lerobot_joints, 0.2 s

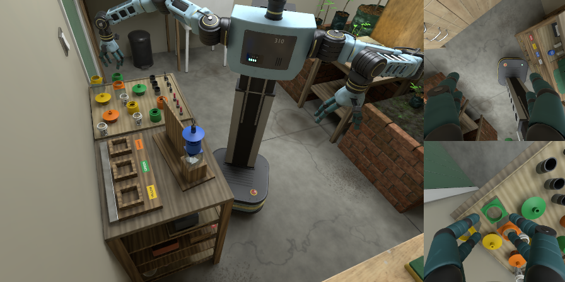R joints 69 127 -107 62 -61 67 22, -7 -753 977, 0 0 -100, 10 100 0, 48, tips 19 -32 131, 19 32 131, -19 32 131, -19 -32 131. L joints 89 80 -71 133 -77 104 -36, 340 277 1124, 0 0 -100, 0 -100 0, 112, tips 19 66 131, 19 -66 131, -19 -66 131, -19 66 131. Torso joints 771. Base. Camera 1075 -67 1708, -67 -9 -74, -18 98 5
{"right_j1.pos": 68.9, "right_j2.pos": 126.9, "right_j3.pos": -107.4, "right_j4.pos": 61.8, "right_j5.pos": -60.8, "right_j6.pos": 67.1, "right_j7.pos": 22.4, "right_grip.pos": 43, "right_thumb_x.pos": 18.6, "right_thumb_y.pos": -31.8, "right_thumb_z.pos": 131.2, "right_index_x.pos": 18.6, "right_index_y.pos": 31.9, "right_index_z.pos": 131.1, "right_middle_x.pos": -18.6, "right_middle_y.pos": 31.9, "right_middle_z.pos": 131.1, "right_ring_x.pos": -18.6, "right_ring_y.pos": -31.9, "right_ring_z.pos": 131.1, "left_j1.pos": 89.2, "left_j2.pos": 79.6, "left_j3.pos": -70.9, "left_j4.pos": 132.6, "left_j5.pos": -77.5, "left_j6.pos": 103.6, "left_j7.pos": -35.5, "left_grip.pos": 100, "left_thumb_x.pos": 18.6, "left_thumb_y.pos": 66.1, "left_thumb_z.pos": 131.0, "left_index_x.pos": 18.6, "left_index_y.pos": -66.1, "left_index_z.pos": 131.0, "left_middle_x.pos": -18.6, "left_middle_y.pos": -66.1, "left_middle_z.pos": 131.0, "left_ring_x.pos": -18.6, "left_ring_y.pos": 66.1, "left_ring_z.pos": 131.0, "t1.pos": 771.4, "forward.pos": 0.0, "left.pos": 0.0, "turn_left.pos": 0.0}

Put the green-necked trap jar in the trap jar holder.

{"right_j1.pos": 71.6, "right_j2.pos": 125.1, "right_j3.pos": -111.8, "right_j4.pos": 60.2, "right_j5.pos": -60.3, "right_j6.pos": 64.8, "right_j7.pos": 21.8, "right_grip.pos": 43, "right_thumb_x.pos": 18.6, "right_thumb_y.pos": -32.0, "right_thumb_z.pos": 131.2, "right_index_x.pos": 18.6, "right_index_y.pos": 32.1, "right_index_z.pos": 131.5, "right_middle_x.pos": -18.6, "right_middle_y.pos": 32.1, "right_middle_z.pos": 131.5, "right_ring_x.pos": -18.6, "right_ring_y.pos": -32.1, "right_ring_z.pos": 131.5, "left_j1.pos": 89.2, "left_j2.pos": 79.5, "left_j3.pos": -70.9, "left_j4.pos": 132.6, "left_j5.pos": -77.4, "left_j6.pos": 103.6, "left_j7.pos": -35.5, "left_grip.pos": 100, "left_thumb_x.pos": 18.6, "left_thumb_y.pos": 66.1, "left_thumb_z.pos": 131.0, "left_index_x.pos": 18.6, "left_index_y.pos": -66.1, "left_index_z.pos": 131.0, "left_middle_x.pos": -18.6, "left_middle_y.pos": -66.1, "left_middle_z.pos": 131.0, "left_ring_x.pos": -18.6, "left_ring_y.pos": 66.2, "left_ring_z.pos": 131.0, "t1.pos": 771.3, "forward.pos": 0.0, "left.pos": 0.0, "turn_left.pos": 0.0}
